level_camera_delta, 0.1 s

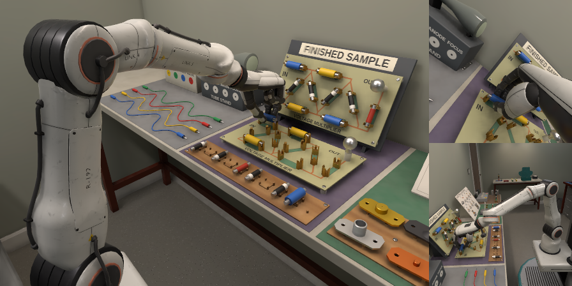R 140 439 948, 27 95 13, 73 -29 61, 14, tips 21 49 176, 34 84 178, 9 85 178, -15 61 80, -31 60 72. Base. Camera 483, -3 49 87, 100 5 0

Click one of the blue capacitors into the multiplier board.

R500507501497500498486t504528489i497484494m499485493r500500501l501500500 B500500500
